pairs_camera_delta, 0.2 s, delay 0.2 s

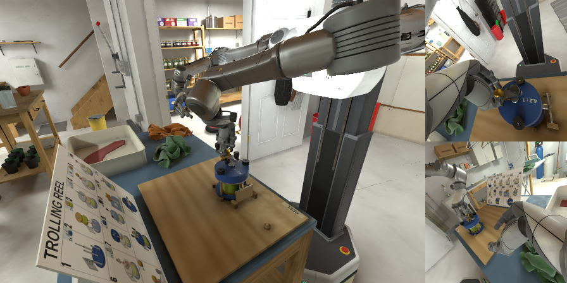R -88 -128 947, 71 68 -18, -55 38 -74, 21, tips 14 25 134, 17 77 135, 7 47 80, -11 44 71. L 49 30 707, 5 90 42, -45 40 -80, 18, tips 16 -33 134, 26 -67 135, 7 -68 135, -10 -44 69. Base. Camera 498, -4 -90 -43

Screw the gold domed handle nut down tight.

R: position x=+0 y=+0 z=+0 grip=-1 thumb thumb_x=+0 thumb_y=+0 thumb_z=+0 index index_x=-1 index_y=+0 index_z=+0 middle middle_x=+0 middle_y=+0 middle_z=+0 ring ring_x=+0 ring_y=+0 ring_z=+0 | L: position x=+0 y=+0 z=+0 rotation rx=+1.4 ry=+22.4 rz=+10.6 grip=-16 thumb thumb_x=+1 thumb_y=-11 thumb_z=-3 index index_x=-1 index_y=+5 index_z=-1 middle middle_x=+0 middle_y=+4 middle_z=-2 ring ring_x=+0 ring_y=+0 ring_z=-4 | base forward=+0 left=+0 turn_left=+0.0
